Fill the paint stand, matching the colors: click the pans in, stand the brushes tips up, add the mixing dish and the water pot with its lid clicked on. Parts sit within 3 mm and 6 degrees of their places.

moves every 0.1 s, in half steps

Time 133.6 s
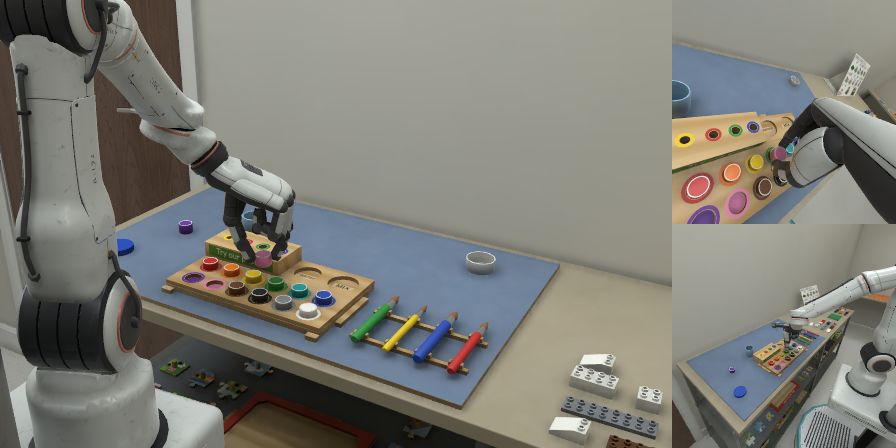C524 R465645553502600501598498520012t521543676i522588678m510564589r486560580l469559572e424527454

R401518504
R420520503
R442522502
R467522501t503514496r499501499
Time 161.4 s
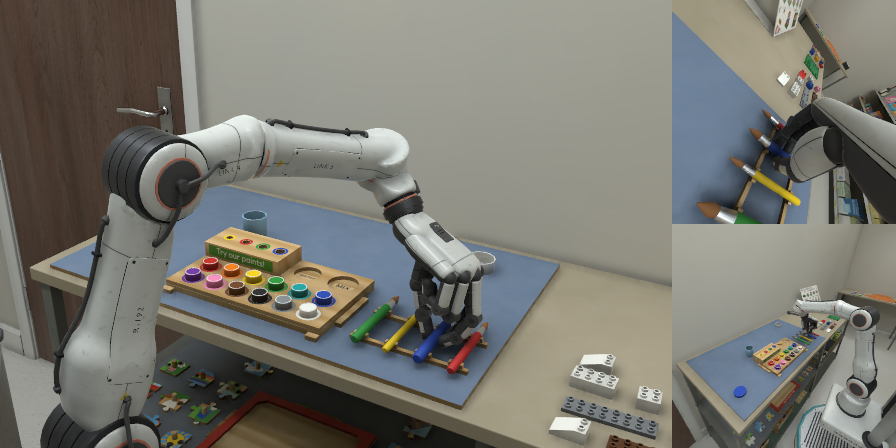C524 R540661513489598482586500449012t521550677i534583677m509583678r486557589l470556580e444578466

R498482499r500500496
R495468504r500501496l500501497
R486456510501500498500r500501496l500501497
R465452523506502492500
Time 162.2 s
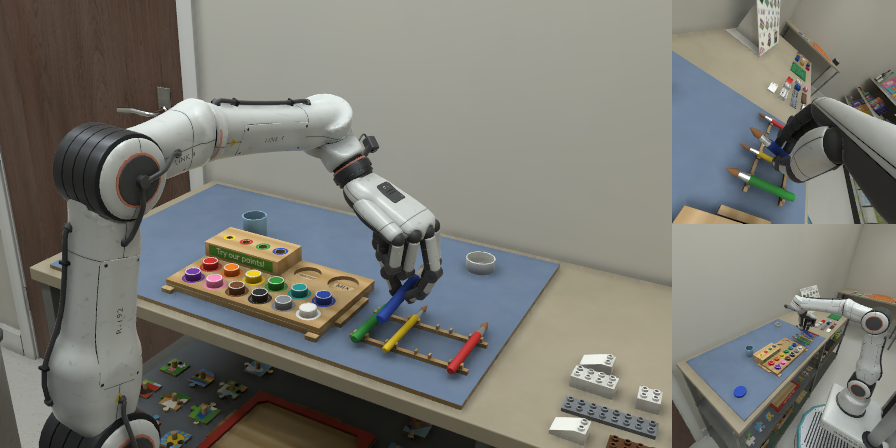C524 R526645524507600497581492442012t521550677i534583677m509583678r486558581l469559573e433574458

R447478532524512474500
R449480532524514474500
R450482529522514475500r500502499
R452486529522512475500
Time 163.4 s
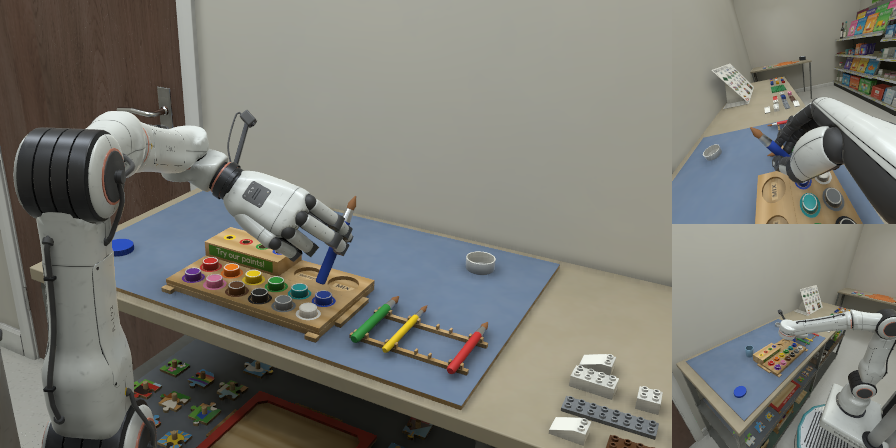C524 R497635546568566531552487416012t521550676i534583677m509584678r486561579l469560572e424573452

R456492534522512475500
R454494534521512473500
R454494536521512473500
R452494541521512473500t501517495m499490496
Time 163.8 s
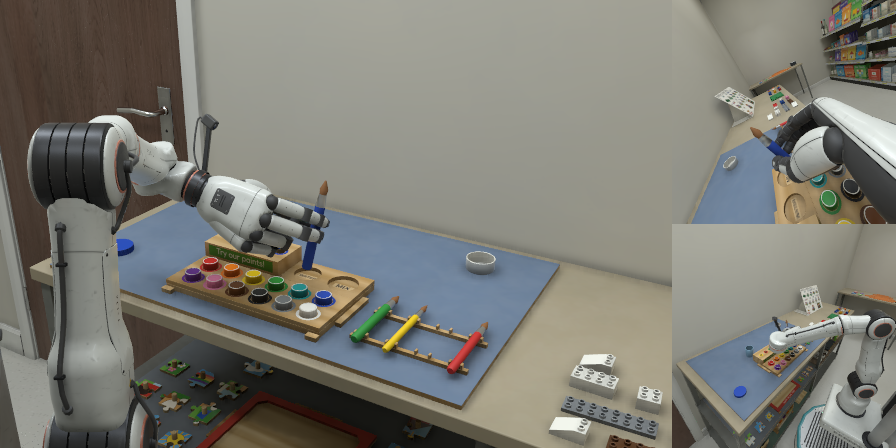C524 R488632554583545534542492409012t521550676i534583677m509584678r486561579l469560572e423575463

R450494544521512473500
R446494549521512473500
R443494554522512475500
R449498552516508483500
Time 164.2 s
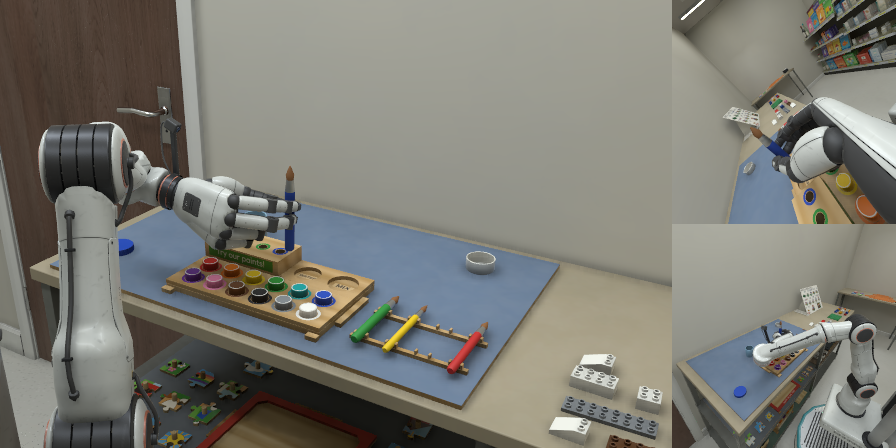C524 R475629565592523531532499405012t521550677i534583677m509583678r486561579l469560572e419580480

R463502544506504492500
R480504531
R493506519
R500504508500498500500
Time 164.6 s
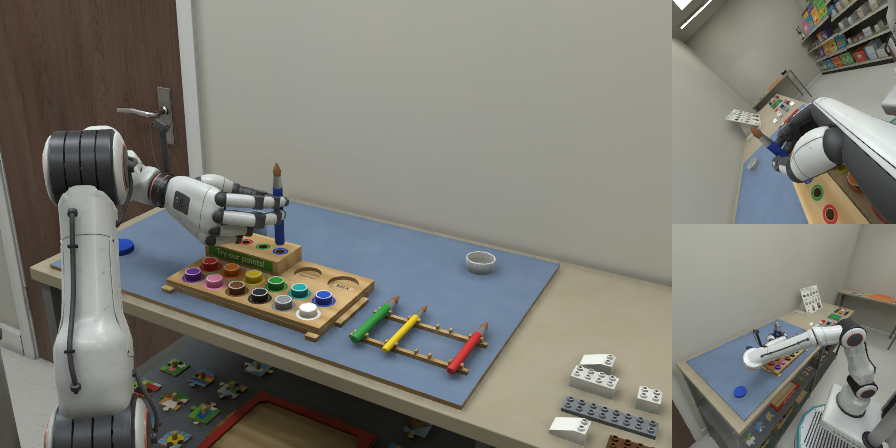C524 R471630572593521530531500405012t521550677i534583677m509583678r486561579l469560572e416585489

R502502501
R504500499
hold
hold
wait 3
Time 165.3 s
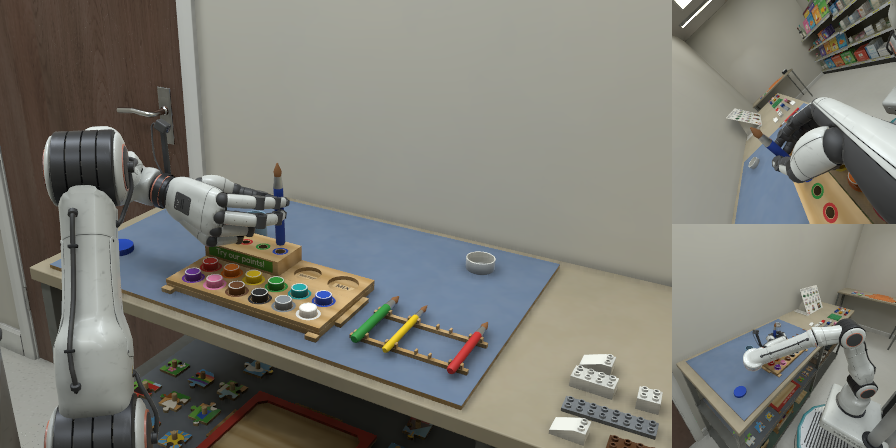C524 R471631572593521531531500405012t521550677i534583677m509583678r486561579l469560572e416585489

R503498495
hold
hold
hold
R501502498
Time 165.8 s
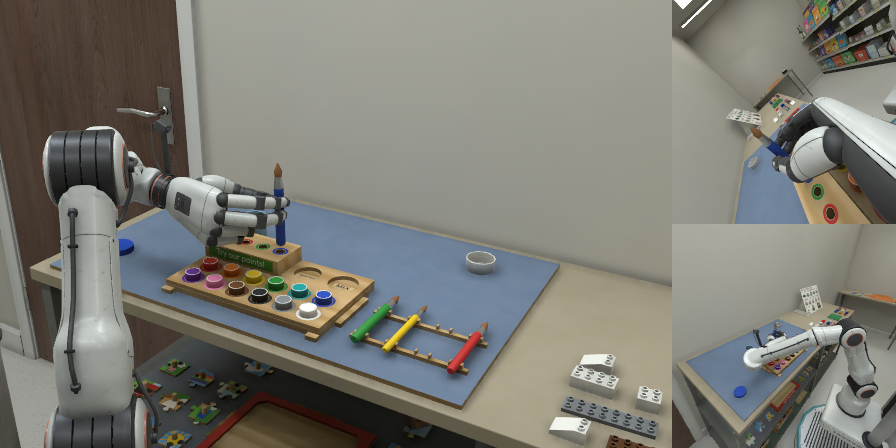C524 R471631572593521531531500405012t521550677i534583677m509583678r486561579l469560572e416585489

R501506498498500501500
R503508495
R503508495498500501500m499489495
R501510496
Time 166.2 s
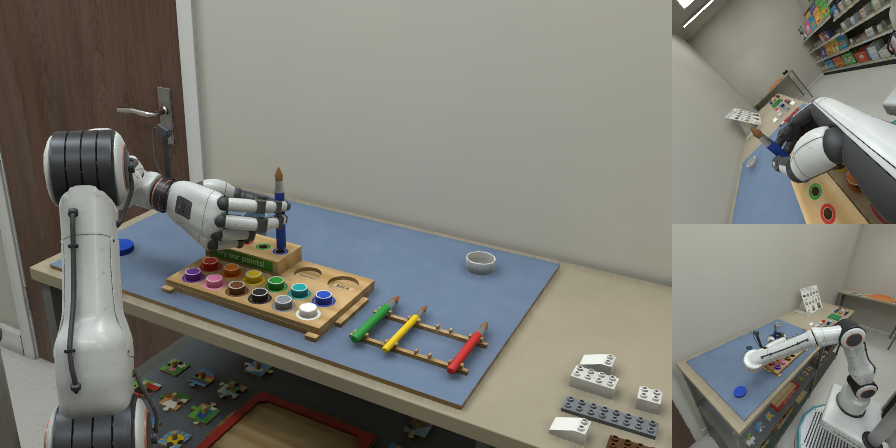C524 R472633572593521530531499405012t521550677i534583677m509583678r486561579l469560572e416585489

R501510498
R501510498
R501508498
R499508498
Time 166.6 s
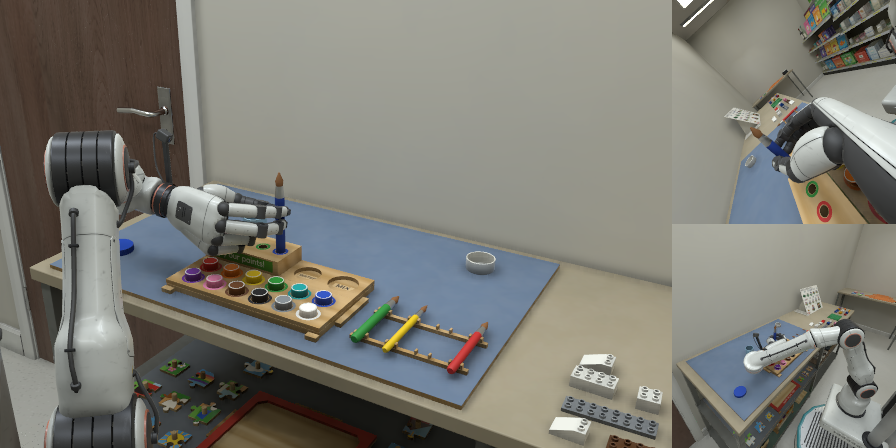C524 R472635572593521530531499405012t521550677i534583677m509583678r486561579l469560572e416586490

R501508498
R501508498
R501508498
R501510498
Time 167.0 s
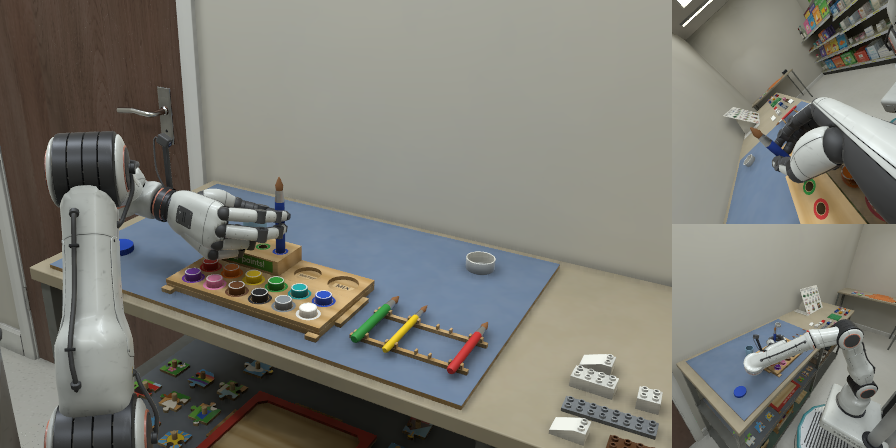C524 R472638572593521530531499405012t521550677i534583677m509583678r486561579l469560572e416586491

R501510498
R501508498
R501508498
R501510496
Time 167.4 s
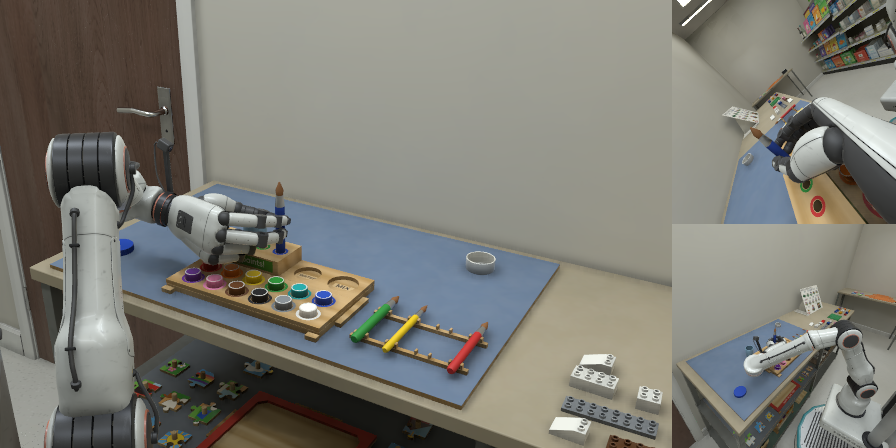C524 R472640572593521530531499405012t521550677i534583677m509583678r486561579l469560572e416587492

R501510496
R501508498
R501508498
R501508498t500512497i499496499m500493497
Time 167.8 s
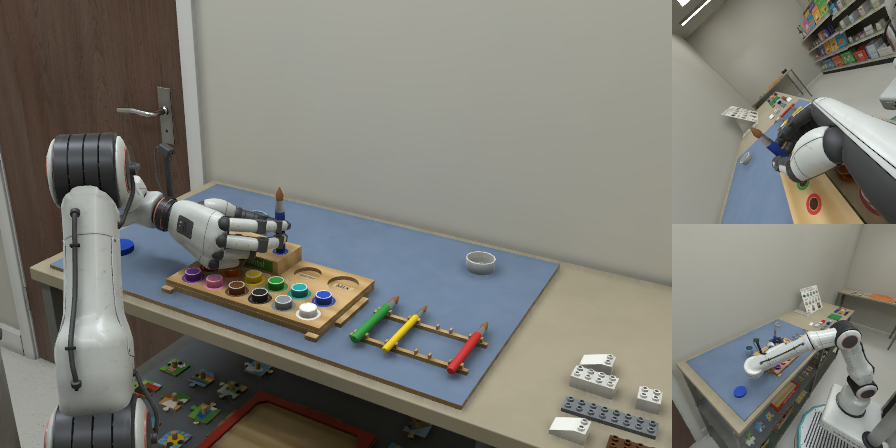C524 R472642572593522530531499405012t521550677i534583677m509583678r486561579l469560572e416587493

R501506498t500504499i500499500m500498499
R501502498t500499500i500501500m500501500
Rt500499500i500501500m500501500
Rt500498500i500502500m500502500
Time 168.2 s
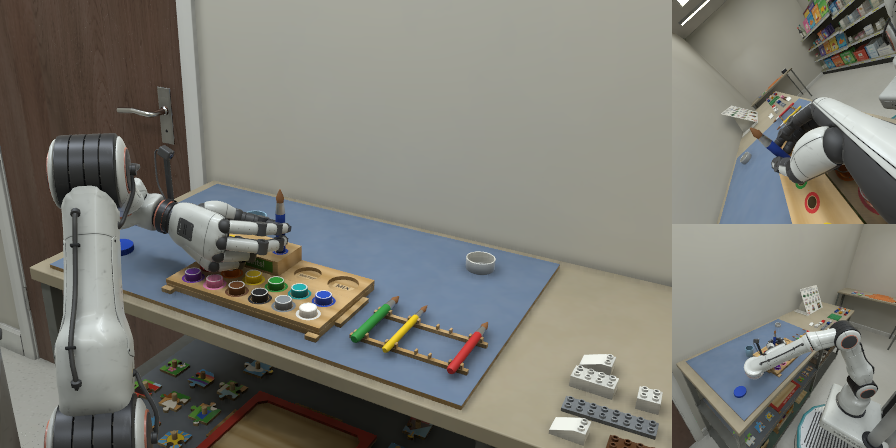C524 R472643572593522530531499405016t521547677i534585678m509585678r486561579l469560572e416587493

Rt500498500i500503500m500502500
Rt500494500i500505500m500505500r500499502l500499502
Rt500495500m500505500r500498506l501497504
Rr500498504l501497508
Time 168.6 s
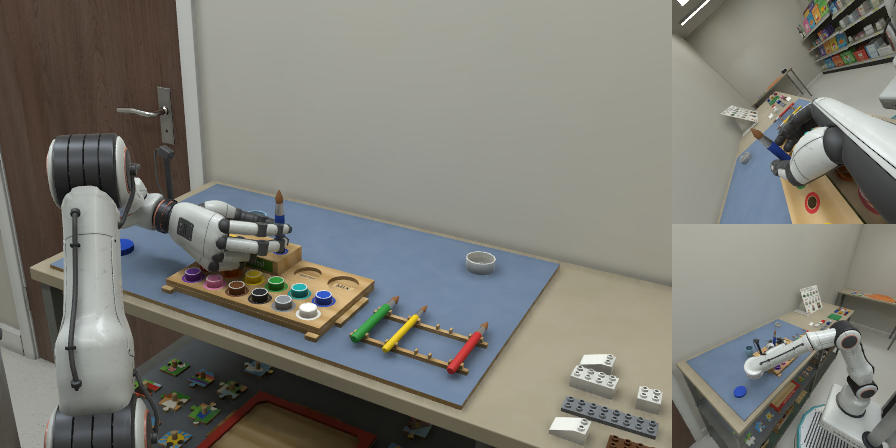C524 R472643572593522530531499405026t521542677i534590678m509589678r486560582l469558574e416587493

Rt500500499r500498508l500499505
Rr500500505l500499503
Rr499500505l501500502
Rr500500503l501500502
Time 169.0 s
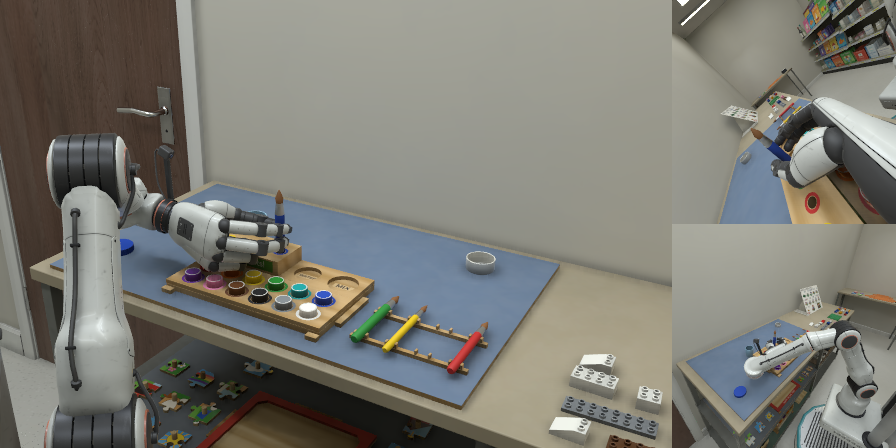C524 R472643572593522530531499405027t521543676i534590678m509591678r486558590l469556581e416587493

Rr500500503l501500502
Rr500500502l500500502
R497496497r500499502l500500502
R488490493l500500502
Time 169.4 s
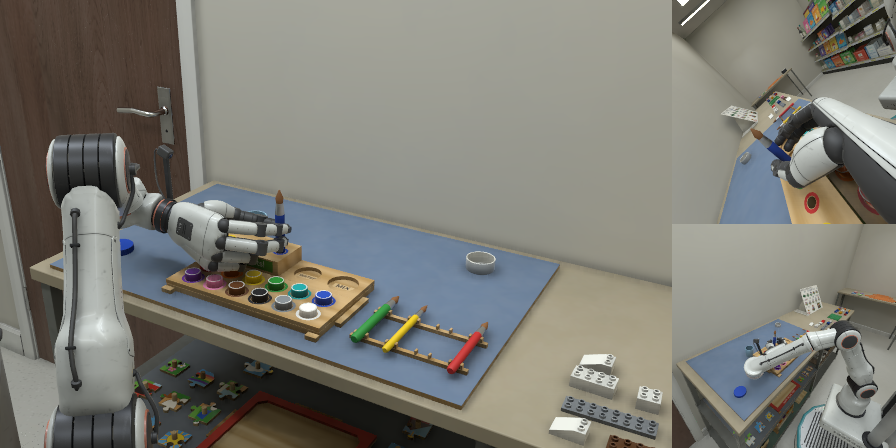C524 R471643571593522530531499405027t521543676i534590678m509591678r486558593l469556583e415587493

R474482489r500499501
R464474483l501499501
R463470480498500501500m500499500
R471472479497500503500t501506499i499498500m500497499r500500498l501500499
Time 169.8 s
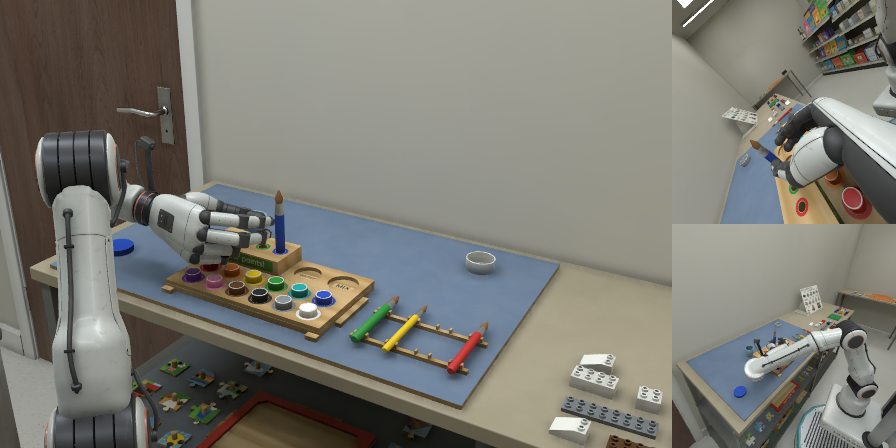C524 R463637568592523531532498405026t521543676i534590678m509590678r486557594l470555585e413585489

R483478478495498506500t500501500i499500500m500499500r499500500l501500500
R495484476496496507500t500499500m500501500r500500501
R507486473493496510500t500497501r500500501l500500501
R517486466487496514500i501500500
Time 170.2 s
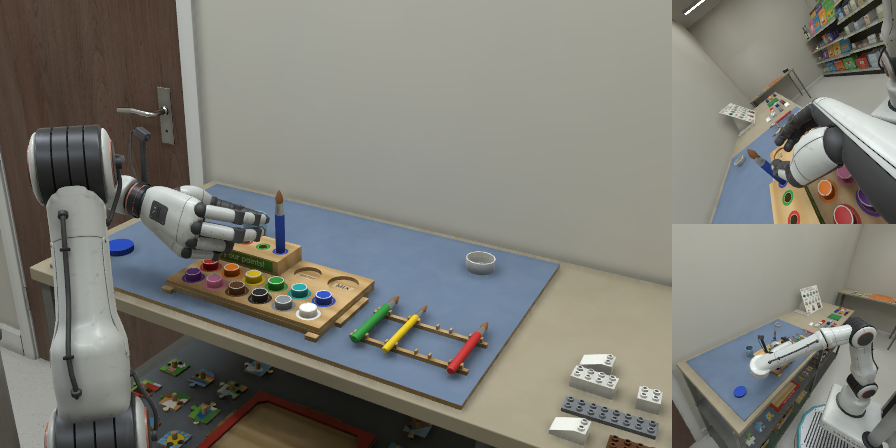C524 R462634563590531532535495407026t521543676i533590678m509590678r486557594l470556585e414581482

R528488459485492519500
R539492455481490526500
R544496458479488529500
R546498464477488529500
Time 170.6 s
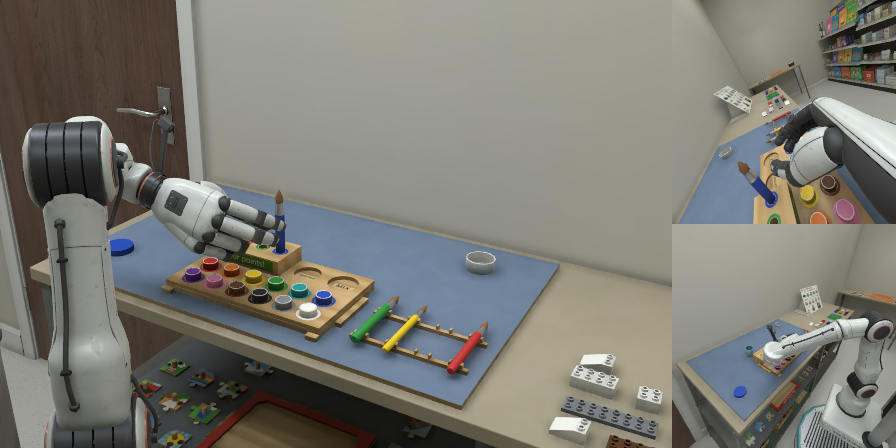C524 R470635554579552533545489411026t522543677i534590678m509590678r486557594l470556585e419576467

R544500466477488528500
R544500471477488528500
R542500473477488529500
R543502475477490529500
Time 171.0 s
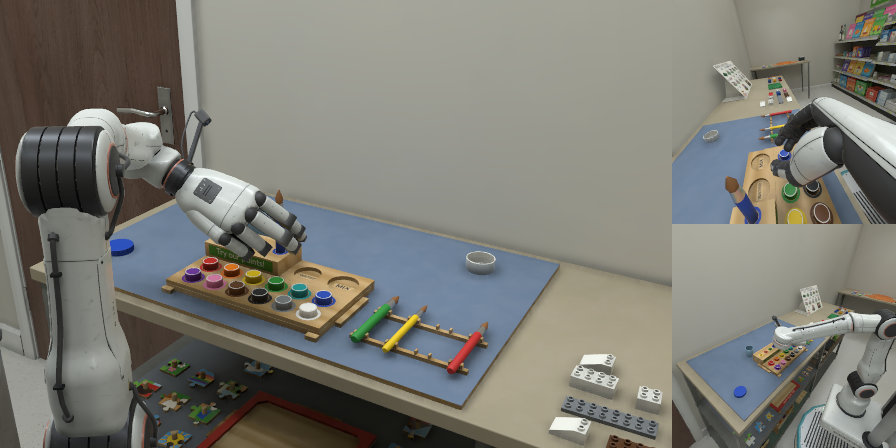C524 R479636548562573529556485419026t522543677i534590678m509590678r486557594l470556585e423573455

R543504475479490527500
R543504477479488527500
R544504479479488527500
R544506479479488527500
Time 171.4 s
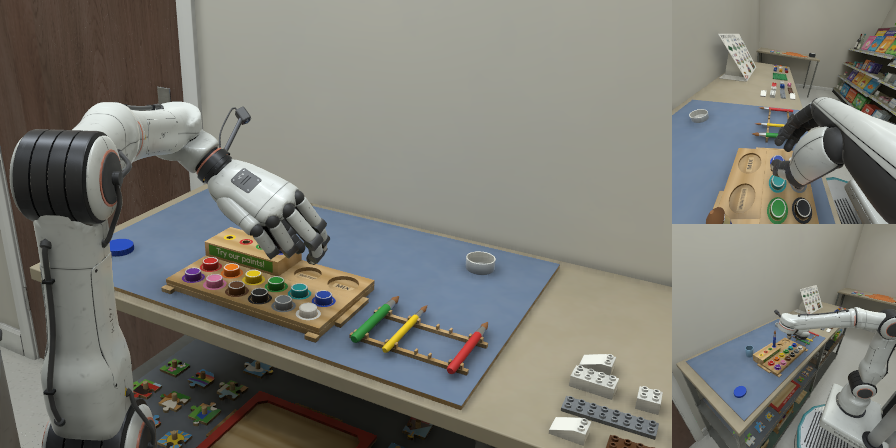C524 R487639543542589520567485427026t522543677i534590678m509590678r486557594l470556585e424573450

R544508479479488527500
R546508480479488527500
R546510480479488527500
R548512480478488525500
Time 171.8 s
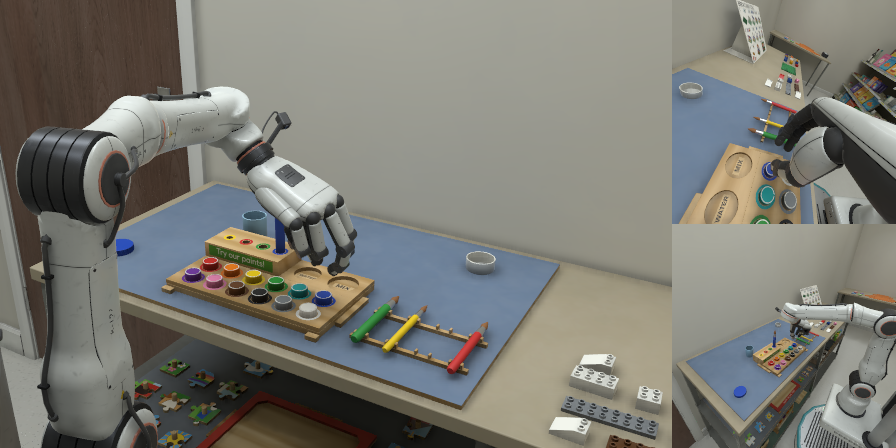C524 R496642538520598507576489436026t522543677i534590678m509590678r486557594l470556585e426573452

R548514480478488525500
R550516479477486528500
R554520478479486527500
R559524474478488525500
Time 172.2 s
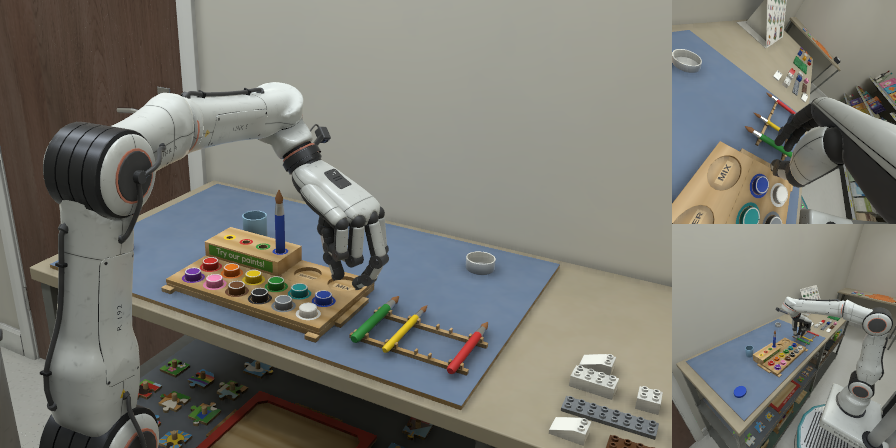C524 R507646532498600490584496445026t522543677i534590678m509590678r486557594l470556585e430574459

R557528475481490522500
R548530478489494514500
R536526481495496504500
R521522488
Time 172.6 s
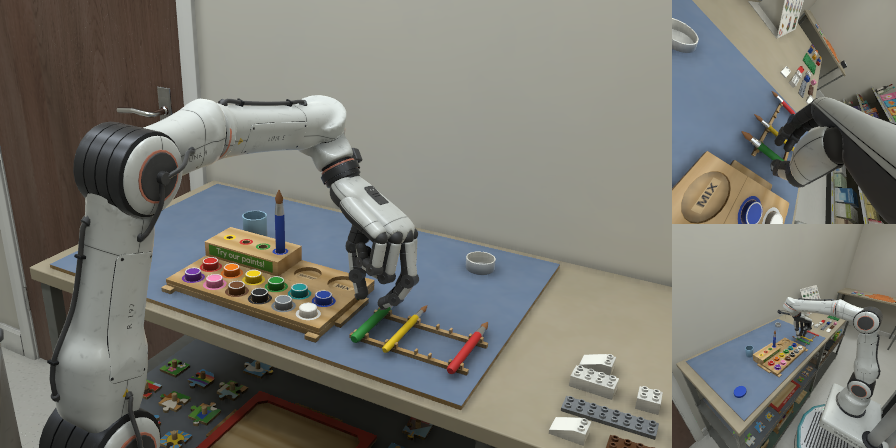C524 R516652527489598482586501449026t522543677i534590678m509590678r486557594l470556585e436576465

R508514493
R503508497
hold
R499500498500500500500
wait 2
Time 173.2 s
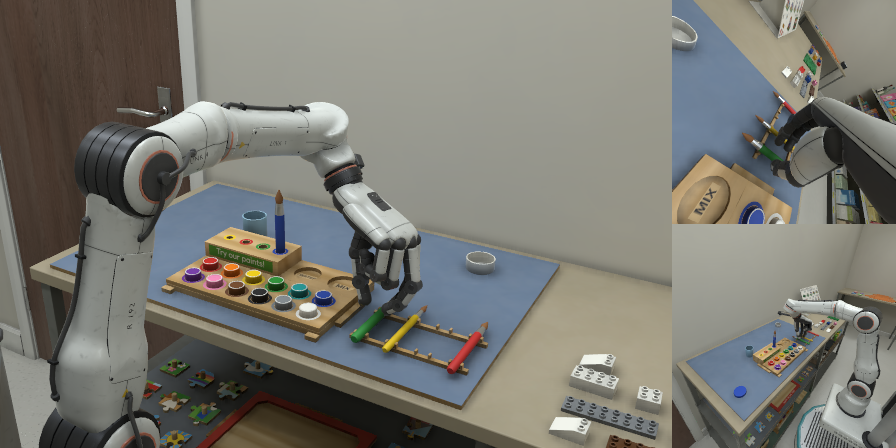C524 R517654527490598482586500449026t522543677i534590678m509590678r486557594l470556585e437576465

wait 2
R498498499
R496500499
hold
R500498500
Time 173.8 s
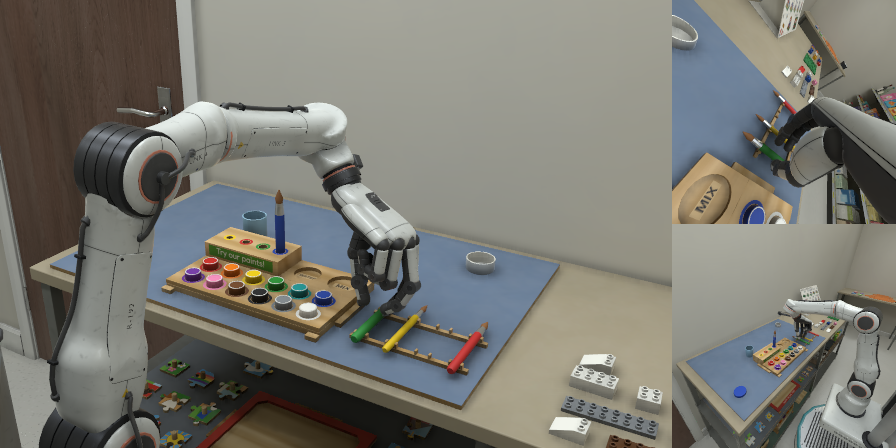C524 R516654527490598482586500449026t522543677i534590678m509590678r486557594l470556585e437576465

hold
hold
R499506498
R499514498
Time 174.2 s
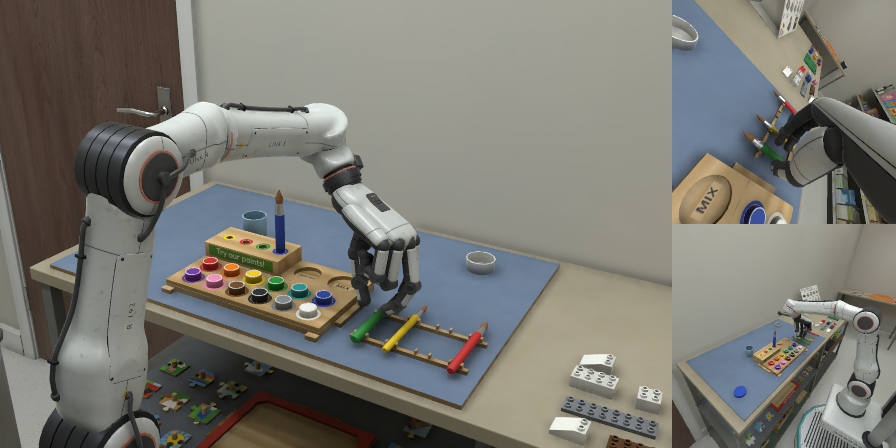C524 R517655527490598482586500449026t522543677i534590678m509590678r486557594l470556585e437576466

R499520498
R499522498
R499520498
R499516498t500503500i500498500m500498500
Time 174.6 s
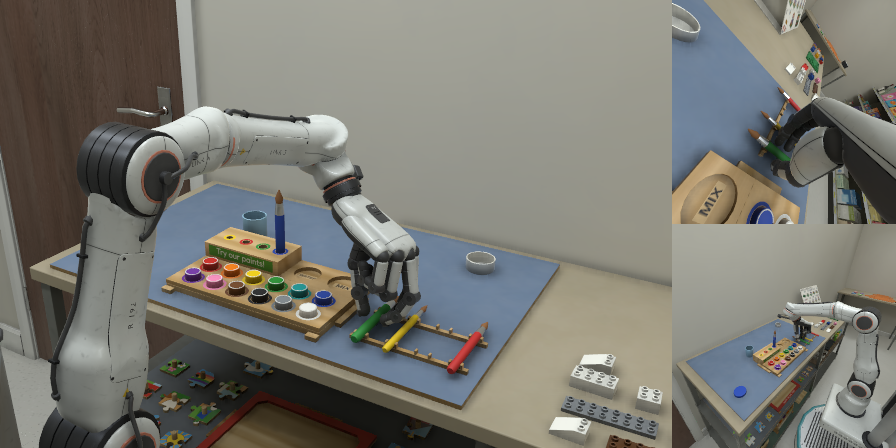C524 R517660527489598482586500449026t522543677i534590678m509590678r486557594l470556585e437576466

R499510498t500505500i500496500m500496500
R499504498t500505500m500496500
R501500498t500505500i500496500m500495500
R501500498t500504500i500496500m500495500
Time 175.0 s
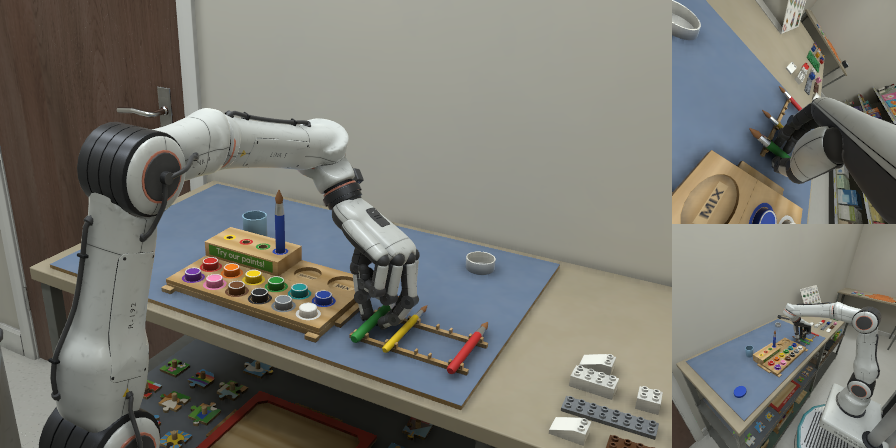C524 R517661527490598482586500449015t522549677i534585678m509585678r486557594l470556585e437576466

Rt500504500i500496500m500495500
Rt500499500i500495500m500495500
Ri500495500m500501500
Rt500506498i499499499m500498499
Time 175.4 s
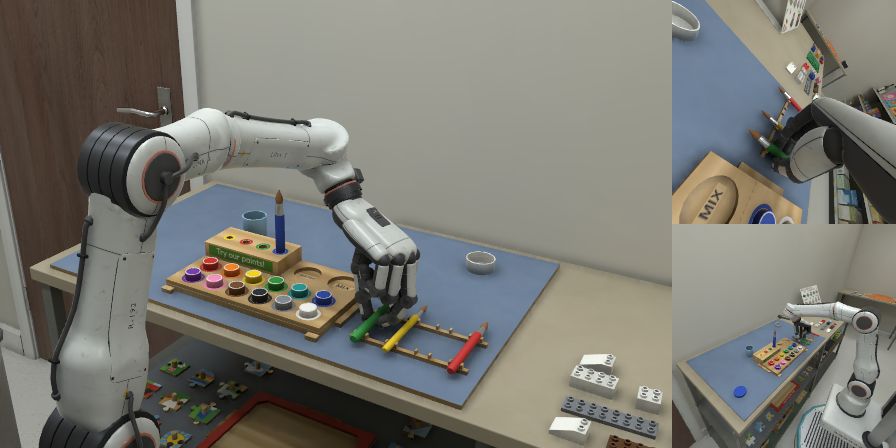C524 R517661527490598482586500449014t522547677i534582679m509583678r486557594l470556585e437576466

Rt501514496i499497498m500496498r500501497l500500497
Rt501520494i498494497m500492496r500500496l501500496
R499498498t502519494i498492497m499491496r500500496l501501496
R499492498r500500496l501501496
